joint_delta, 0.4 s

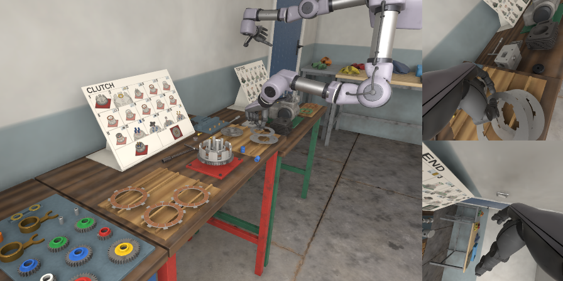R joints 71 -4 17 104 97 -152, 643 -365 338, -59 -67 -45, 68 -71 16, 96, tips 15 -12 123, 26 105 124, 5 106 125, -16 106 122, -40 102 103. L joints -13 14 109 32 -63 -33, 392 276 54, 0 0 -100, -83 55 0, 3, tips 14 -32 109, 22 -56 110, 5 -44 63, -12 -42 56, -27 -39 51. Torso joints 599. Base. Camera -47 1349 492, 48 -78 -40, -84 -54 2

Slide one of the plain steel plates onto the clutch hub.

R499500502500500499500t500500500i500500500 L482624531494553724497t502489495i499510495m500500500r500500500l500500499 B500500500
